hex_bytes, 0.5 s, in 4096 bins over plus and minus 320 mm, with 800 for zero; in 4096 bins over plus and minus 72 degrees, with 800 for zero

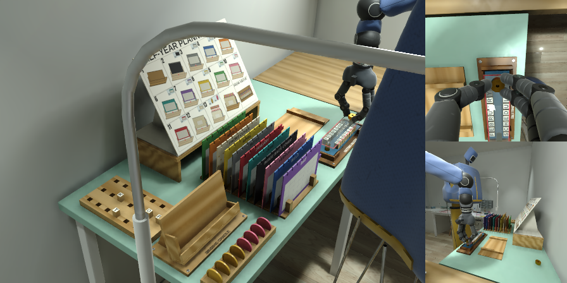R 474 783 1341, -1 100 0, 73 0 -68, 14, tips 0 -19 176, 15 17 177, -15 18 177. Base. Camera 856, 0 56 83, 100 0 0

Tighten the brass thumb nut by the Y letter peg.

80A8037FF802800B2BEC280078D82D80085281A80086C827800800800
